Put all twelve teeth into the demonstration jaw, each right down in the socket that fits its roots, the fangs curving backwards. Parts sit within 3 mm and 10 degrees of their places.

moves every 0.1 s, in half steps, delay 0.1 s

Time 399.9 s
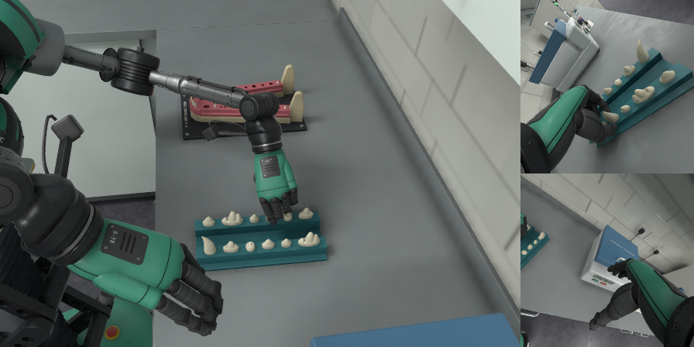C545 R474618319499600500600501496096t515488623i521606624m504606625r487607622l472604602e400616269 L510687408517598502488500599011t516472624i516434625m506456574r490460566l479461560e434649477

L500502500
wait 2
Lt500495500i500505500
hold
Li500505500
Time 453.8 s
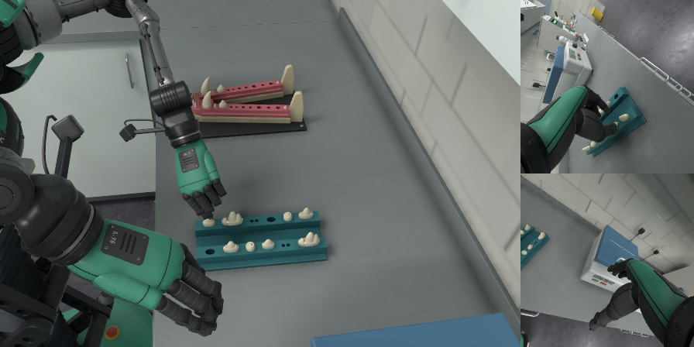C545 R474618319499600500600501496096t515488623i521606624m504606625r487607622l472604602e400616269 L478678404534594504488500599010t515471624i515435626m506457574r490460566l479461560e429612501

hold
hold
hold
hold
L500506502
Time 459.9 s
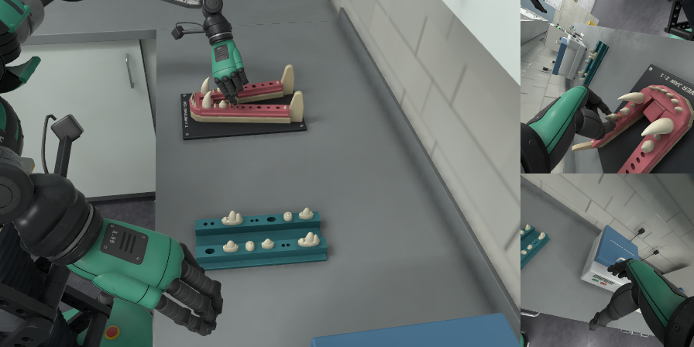C545 R474618319499600500600501496096t515488623i521606624m504606625r487607622l472604602e400616269 L487679495534594498500502600001t515466624i516443626m506456566r490459559l479459554e394613520

hold
L500508500t500494499m500499500r500499499l500500499
L500514500
L500518500
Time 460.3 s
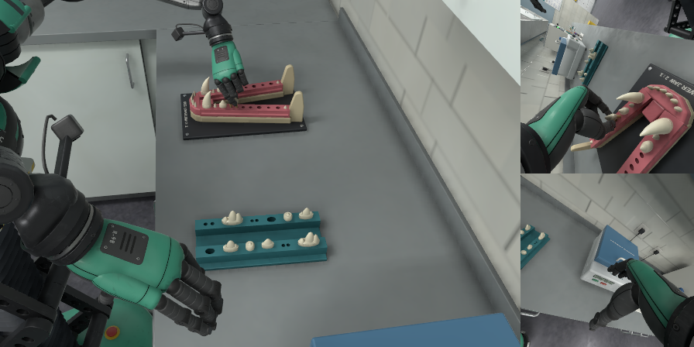C545 R474618319499600500600501496096t515488623i521606624m504606625r487607622l472604602e400616269 L487680495534594498500502600001t515466624i516443626m506456566r490459559l478459554e394613519

L500514500
hold
L498502500
hold
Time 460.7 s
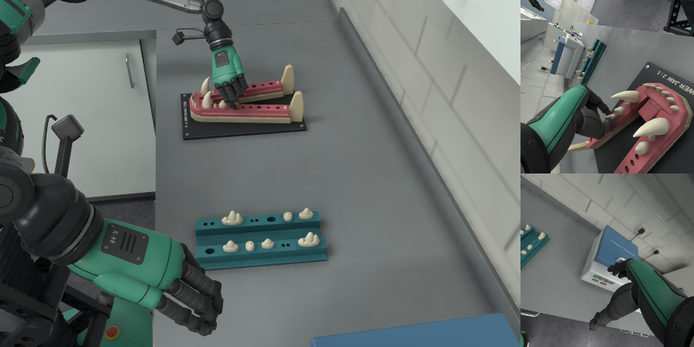C545 R474618319499600500600501496096t515488623i521606624m504606625r487607622l472604602e400616269 L487682495534594498500502600002t515466625i516443626m507455566r490458559l478459553e395613519

hold
Lt501495499i501505499
Lt500498500i500502500
Lt500501500i500499500
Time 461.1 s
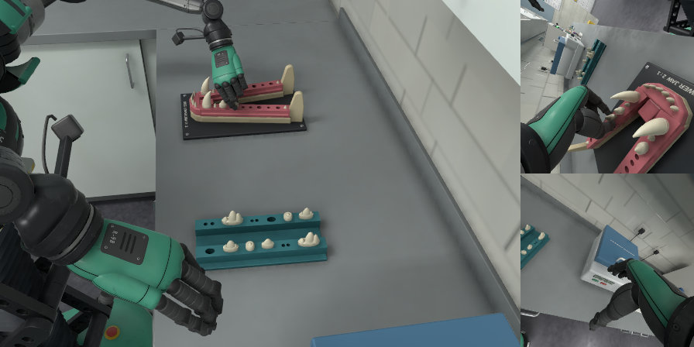C545 R474618319499600500600501496096t515488623i521606624m504606625r487607622l472604602e400616269 L487682495534594498500502600002t514466625i516442626m507455566r490458559l478459553e395613519

L500500500t500502500
Li500498499
L500498500t500502500i499498500
L500488500t500505500i499494500m500500501r500500501l500500501
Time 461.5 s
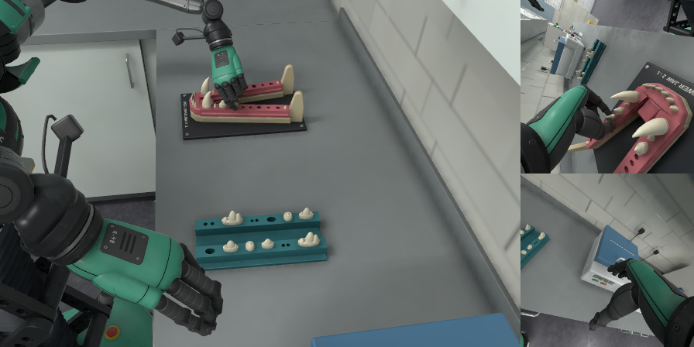C545 R474618319499600500600501496096t515488623i521606624m504606625r487607622l472604602e400616269 L487683495534594498500502600005t514468625i516441625m507455566r490458559l478459553e395613519

L500474496t501504500m500501503r500500503l501502503
L505458476m500501505r500500504
L508448450t501500500m500501505l501501503
L516452423500498500500r500500502
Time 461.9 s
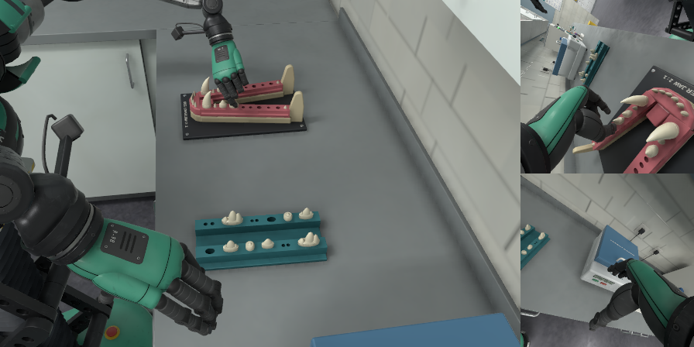C545 R474618319499600500600501496096t515488623i521606624m504606625r487607622l472604602e400616269 L488677492534594498500502600011t515472625i515435626m507456570r490459562l479461556e394613520

L519466403502496500500m500500502r500500502l500500502
L521476391m500500502r500500502l500500502
L522482387500496500500
L522488389r500501501l500500501
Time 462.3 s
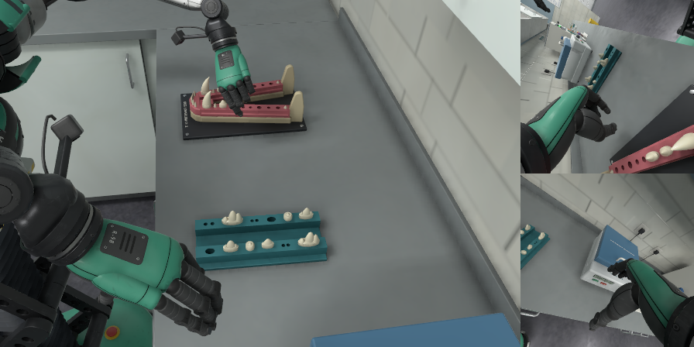C545 R474618319499600500600501496096t515488623i521606624m504606625r487607622l472604602e400616269 L492670472534594500498501600010t515471625i515435626m507457573r490459564l479461559e398612519

L520492389500496500500r500501501e553498481
L520496389500496500500e557492477
L522496387
L522500389500496500500r500500501
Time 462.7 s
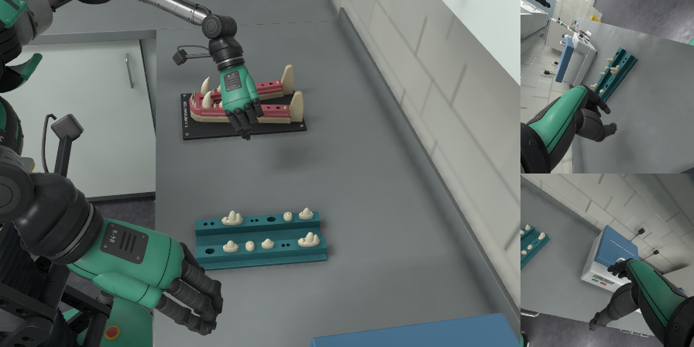C545 R474618319499600500600501496096t515488623i521606624m504606625r487607622l472604602e400616269 L496669449534594501495501600010t515471625i515435626m507457574r490459565l478461559e408612515

L522500389
L520500389500496498500
L520502389500496498500e569492447
L520506389e569488439
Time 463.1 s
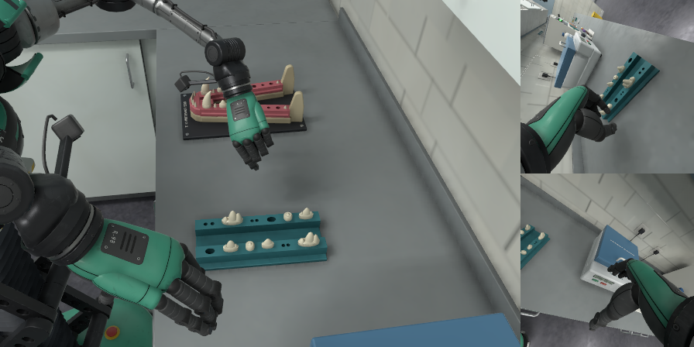C545 R474618319499600500600501496096t515488623i521606624m504606625r487607622l472604602e400616269 L501669426534594502492500600010t515471625i515435626m507457574r490459566l478461559e422612507

L522510389500496500500
L521514391
L519522393500496500500
L517530407
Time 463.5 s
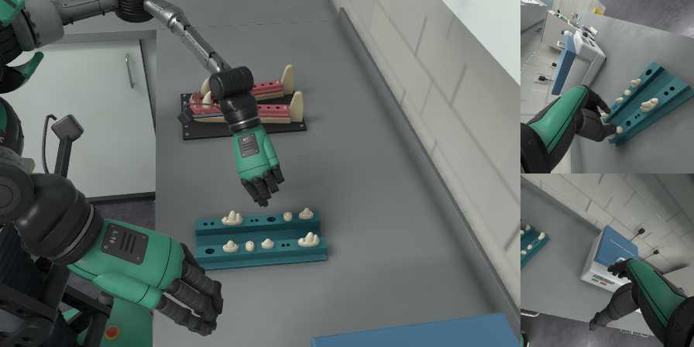C545 R474618319499600500600501496096t515488623i521606624m504606625r487607622l472604602e400616269 L505671404533594503490500600010t515471625i515435626m507457574r490459566l478461559e436610493

L514536425e537510436
L510536454498498498500
L505530478
L500520496
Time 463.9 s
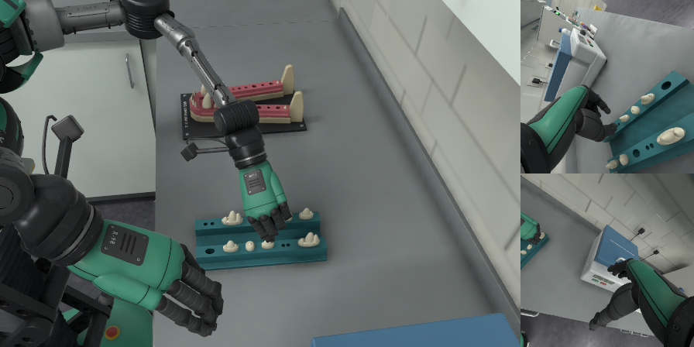C545 R474618319499600500600501496096t515488623i521606624m504606625r487607622l472604602e400616269 L508678390533594504489500599010t515471625i515435626m507457574r490459566l478461559e444612480

hold
L500500502
hold
hold
hold
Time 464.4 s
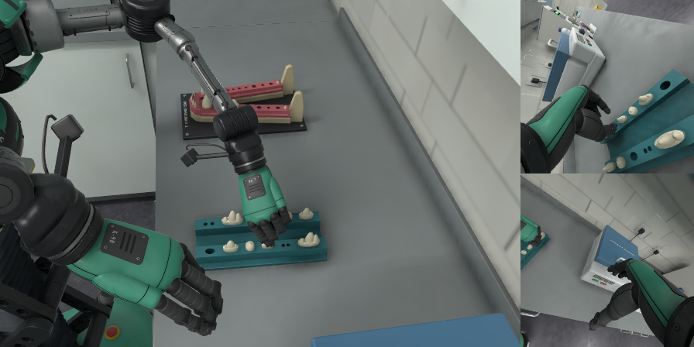C545 R474618319499600500600501496096t515488623i521606624m504606625r487607622l472604602e400616269 L508680390534594503489500599010t515471625i515435626m507457574r490459566l478461559e445614479

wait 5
L498510504502500500500
L498522508502502500500
L500532506
L500534504
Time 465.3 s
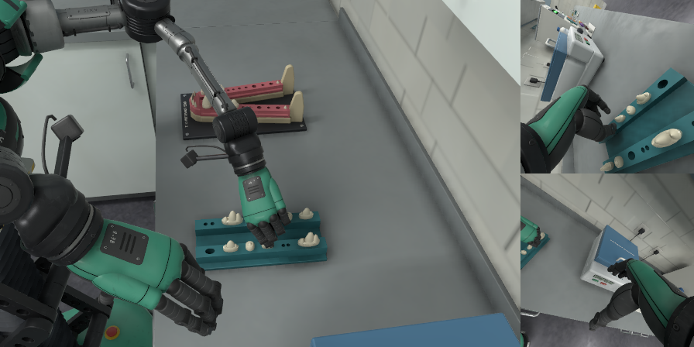C545 R474618319499600500600501496096t515488623i521606624m504606625r487607622l472604602e400616269 L507682391534594504489500599010t515471625i515435626m507457574r490459566l478461559e445614479

L500528500
L500518500
L500508500
hold
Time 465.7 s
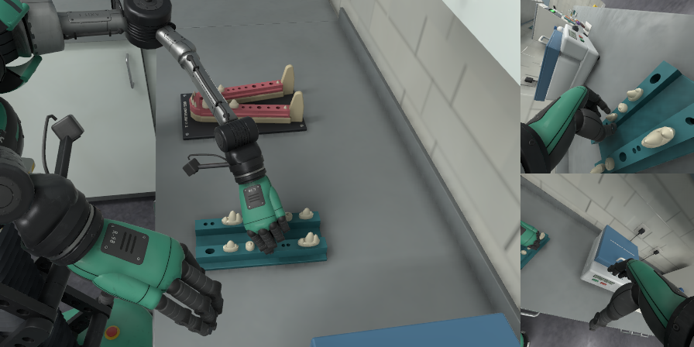C545 R474618319499600500600501496096t515488623i521606624m504606625r487607622l472604602e400616269 L508688391534594504489500599010t515471625i515435626m507457574r490459566l478461559e445617479

L498500500
hold
Lt500495500i501504500
Lt500493500i501506500
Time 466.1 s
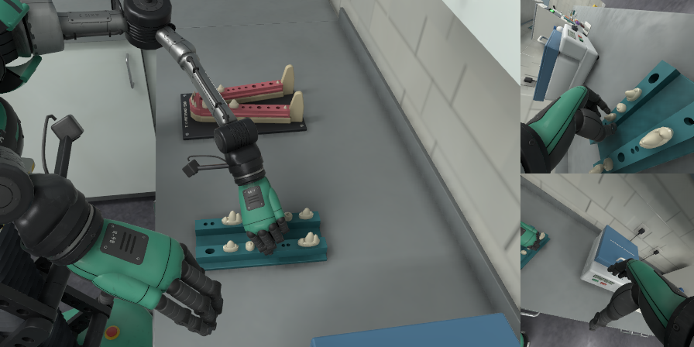C545 R474618319499600500600501496096t515488623i521606624m504606625r487607622l472604602e400616269 L507688391534594504489500599010t515471625i515435626m507457574r490459566l478461559e445618479

Li501506500
Lt500494500i501507500
hold
Lt500495498i500506498m500500499r500500499
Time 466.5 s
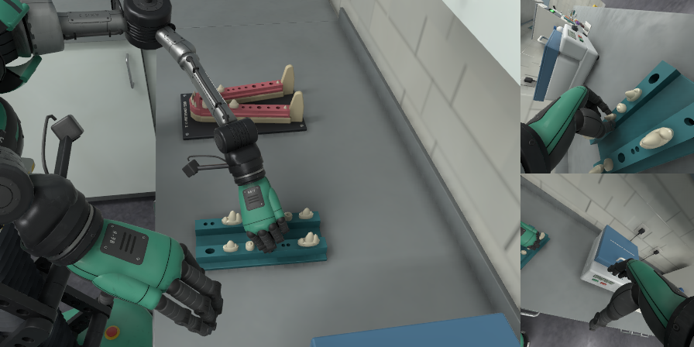C545 R474618319499600500600501496096t515488623i521606624m504606625r487607622l472604602e400616269 L507688391534594504489500599002t515465625i516440626m507457574r490459566l478461559e445618479

L500498500t501493497i501507497m500500497r500500497l501499498
L500488500
L500474502m500500497r500500497l501500497
L500452506m500500497r500500497l500500498e498472510
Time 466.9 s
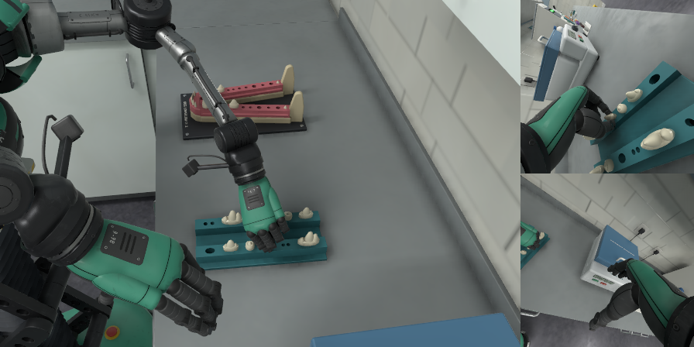C545 R474618319499600500600501496096t515488623i521606624m504606625r487607622l472604602e400616269 L507687391534594504489500599001t515465624i516441626m507457572r490459564l479460558e445617479

L497434516
L492430546500498500500m500500497r500499497l500499498
L484442575
L481456599500496500500
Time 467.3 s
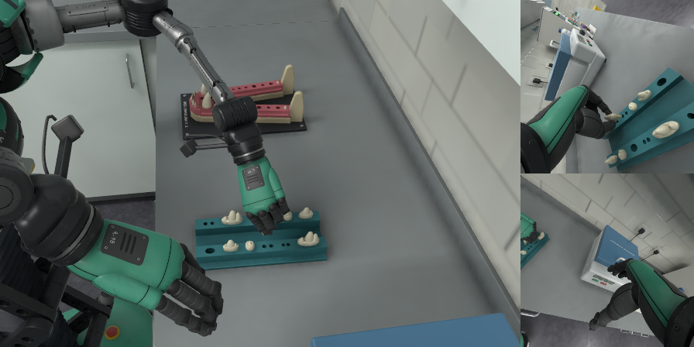C545 R474618319499600500600501496096t515488623i521606624m504606625r487607622l472604602e400616269 L507676395534594504489500599001t515465624i516441626m507457568r490459561l479460555e442612484

L481468609500496500500e442488575
L478478611500496502500e434492575
L478484611500496502500e433496567
L478492611502494502500e431500561
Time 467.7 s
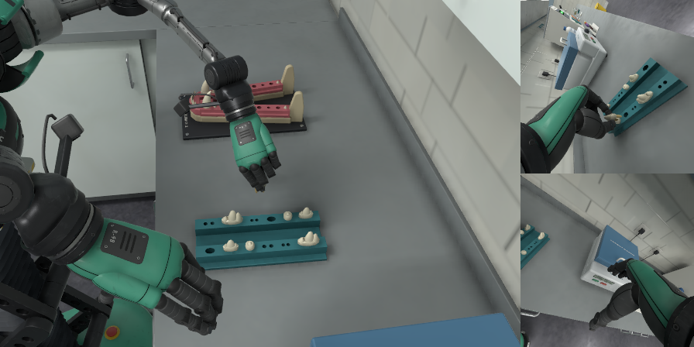C545 R474618319499600500600501496096t515488623i521606624m504606625r487607622l472604602e400616269 L503668416534594505486500599001t515465624i516441626m507457567r490459560l479459554e430609499

L480492611502494500500
L480496613500496500500
L480496613500496500500
L478500613500494502500
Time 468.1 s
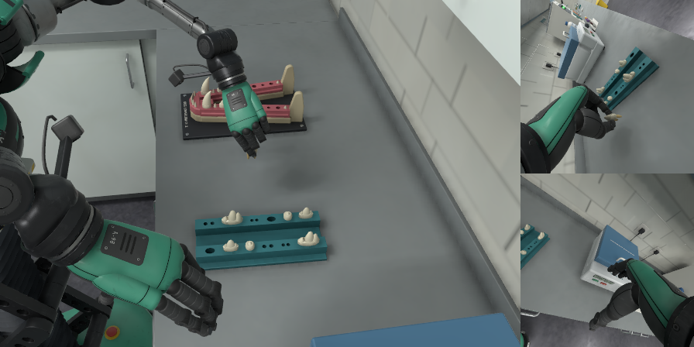C545 R474618319499600500600501496096t515488623i521606624m504606625r487607622l472604602e400616269 L499667439534594506483500599001t515465624i516441626m507457567r490459560l479459554e415610511

L478500611
L480500611502496500500
L480500611502494500500
L480502611
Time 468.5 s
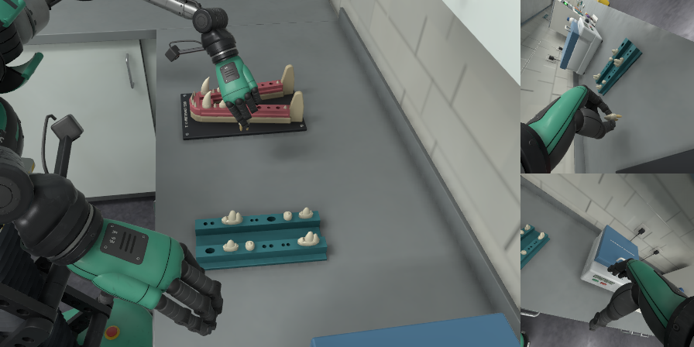C545 R474618319499600500600501496096t515488623i521606624m504606625r487607622l472604602e400616269 L494667462534594507480500598001t515465624i516441626m507457567r490459560l479459554e401611518

L480504611500496502500
L480506611500496500500
L478508611500494500500
L478510611500494500500
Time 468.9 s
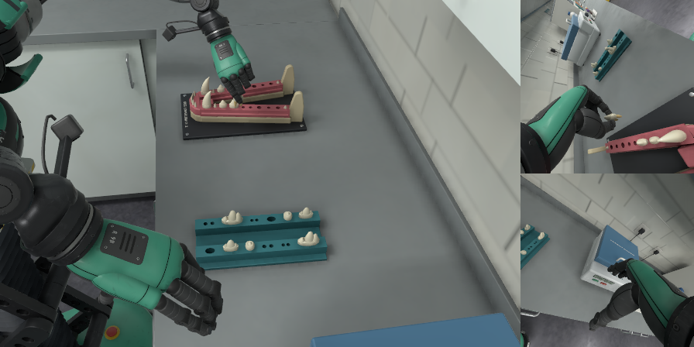C545 R474618319499600500600501496096t515488623i521606624m504606625r487607622l472604602e400616269 L490667485533594508476500597001t515465624i516441626m507457567r490459560l479459554e390611520

L481514607
L483520597502496502500
L486526579
L491528554500498500500
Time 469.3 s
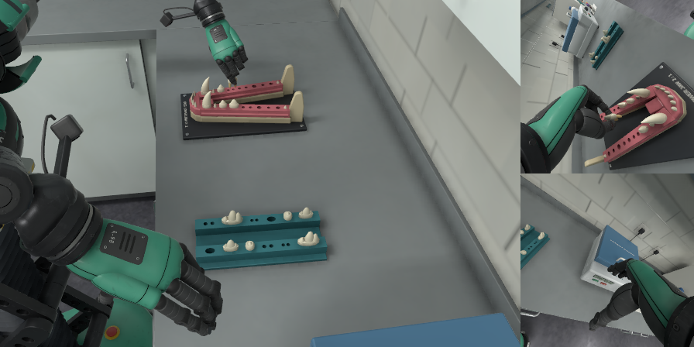C545 R474618319499600500600501496096t515488623i521606624m504606625r487607622l472604602e400616269 L486670507533594509473500596001t515465624i516441626m507457567r490459560l479459554e385611521

L495526530
L497514512
L498506502
hold
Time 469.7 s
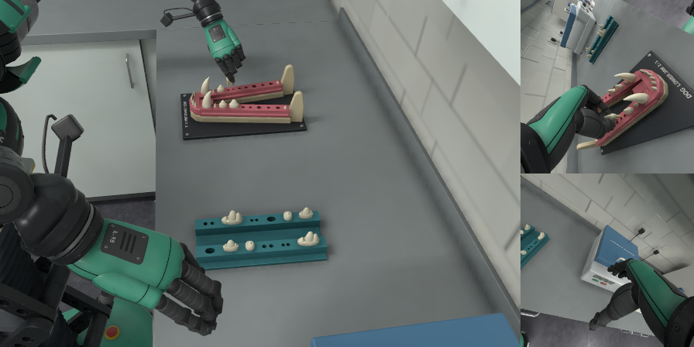C545 R474618319499600500600501496096t515488623i521606624m504606625r487607622l472604602e400616269 L484675515533594509473500596001t515465624i516441626m507457567r490459560l479459554e385611521

hold
hold
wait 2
L500506500
L500512500498500500500
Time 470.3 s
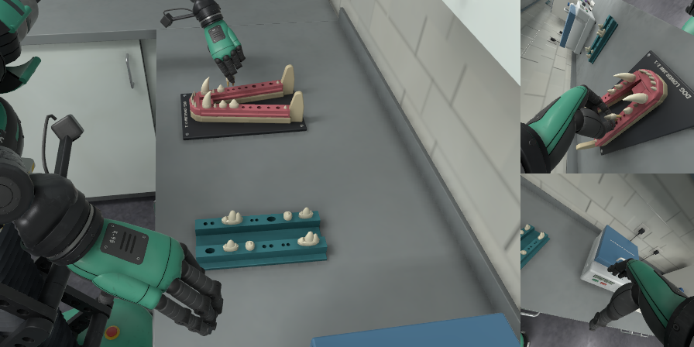C545 R474618319499600500600501496096t515488623i521606624m504606625r487607622l472604602e400616269 L484675514533594510472500596001t515465624i516441626m507457567r490459560l479459554e385611521

L500514500
L502510500
L502510500
L500510498
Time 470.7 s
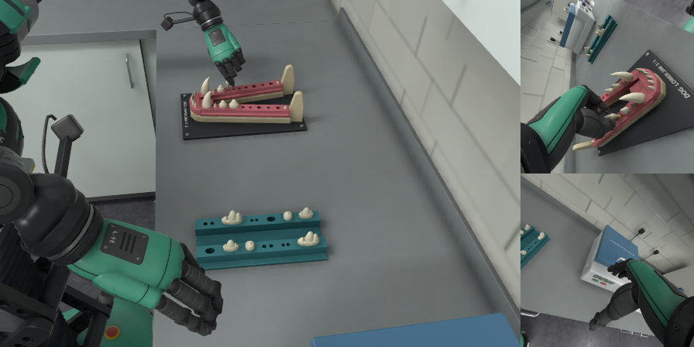C545 R474618319499600500600501496096t515488623i521606624m504606625r487607622l472604602e400616269 L484678514533594509472501596001t515465624i516441626m507457567r490459560l479459554e386612521

hold
hold
hold
L500506500
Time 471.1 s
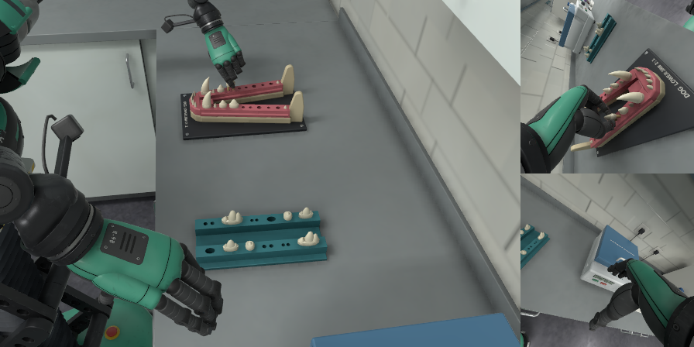C545 R474618319499600500600501496096t515488623i521606624m504606625r487607622l472604602e400616269 L484679514533594509472501596001t515465624i516441626m507457567r490459560l479459554e386612521

L500514500
L500518500
L500516500
hold
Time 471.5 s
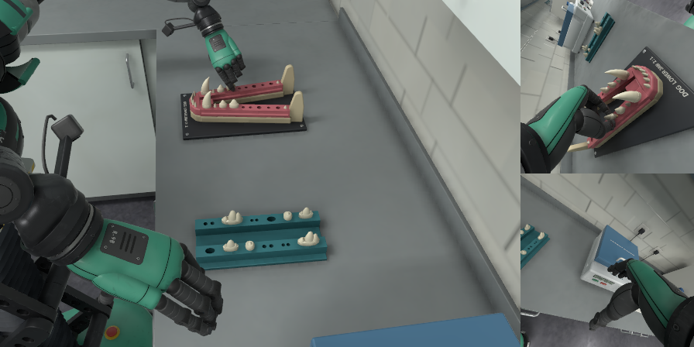C545 R474618319499600500600501496096t515488623i521606624m504606625r487607622l472604602e400616269 L484682514533594509472501596001t515465624i516441626m507457567r490459560l479459554e387612521

hold
hold
Lt500497499i500503499
Lt500499500i500501500
Lt500501500i500499500
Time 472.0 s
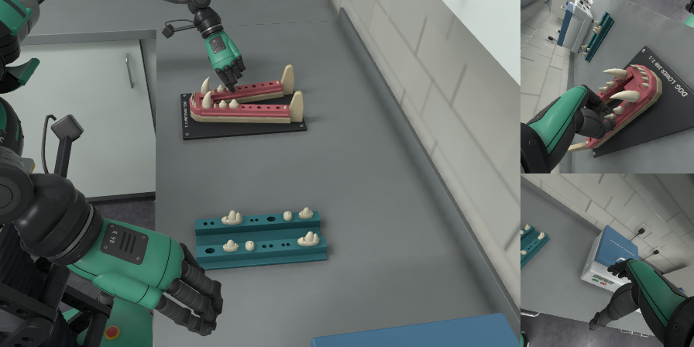C545 R474618319499600500600501496096t515488623i521606624m504606625r487607622l472604602e400616269 L484683514533594509472501596001t515465624i516441626m507457567r490459560l479459554e387612521

Lt500502500i500498500
Lt500502500i500498500
L500498500t500503500i500497500
L500488500t500504500i499495500m500500502r500500502l500500502
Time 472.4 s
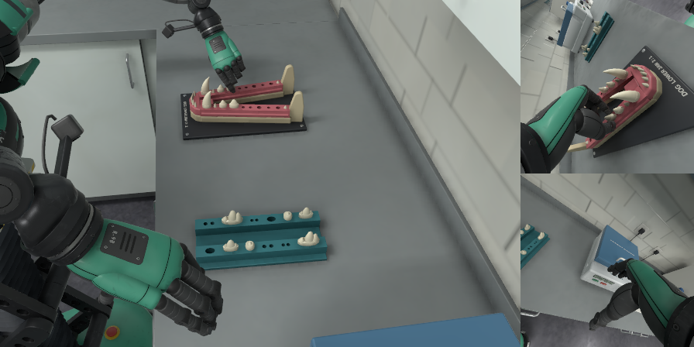C545 R474618319499600500600501496096t515488623i521606624m504606625r487607622l472604602e400616269 L484683514533594509472501596004t515467625i516439626m507457567r490459560l479459554e387612521

L502474496m500499503r500501504
L509458474500502500500m499499504r500501505
L521448449t500501500m499499503r500501503l500500502
L532452421500504500500r500500502
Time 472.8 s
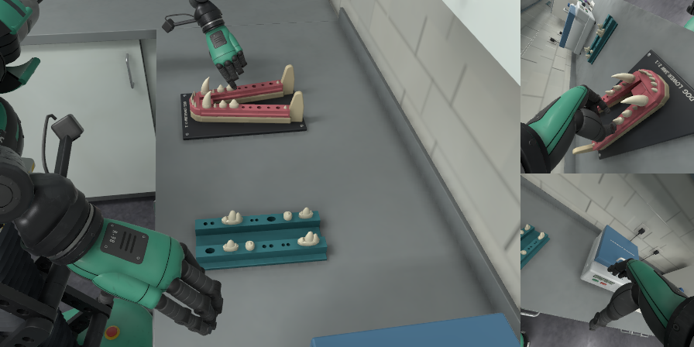C545 R474618319499600500600501496096t515488623i521606624m504606625r487607622l472604602e400616269 L486677511533594509473501596011t515471625i515434626m506456571r490460564l478459556e386612521

L541462404500504500500m500500502r500500502l500500502
L543476394500504500500
L545484392500504500500l500501501
L545490392500506500500m500500501l501501501
